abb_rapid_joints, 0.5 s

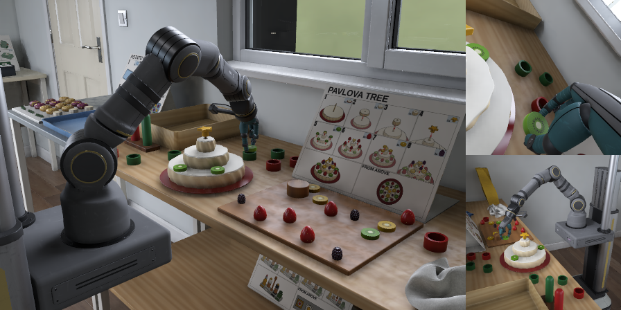R joints 28 37 46 93 -37 26 10, 590 100 107, 0 0 -100, 93 36 0, 19, tips 13 18 104, 13 61 105, 5 37 54. Torso joints 468. Base. Camera -300 -832 515, 63 71 -32, 75 -67 -1
MoveAbsJ [28.1,37.5,46.0,92.9,-36.8,25.8,10.5], vmax, fine, tool0;
g_MoveTo 18.6;
Set_thumb [12.7,18.0,103.8];
Set_index [12.8,61.0,104.8];
Set_middle [5.1,37.4,53.9];
Set_torso [468.3];
Set_base [0.0,0.0,0.0];

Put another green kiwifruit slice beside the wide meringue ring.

MoveAbsJ [22.2,44.6,45.2,91.7,-41.2,22.0,8.0], vmax, fine, tool0;
g_MoveTo 3.8;
Set_thumb [12.9,22.6,103.0];
Set_index [13.1,56.6,104.1];
Set_middle [5.1,37.3,54.5];
Set_base [0.2,0.0,0.0];
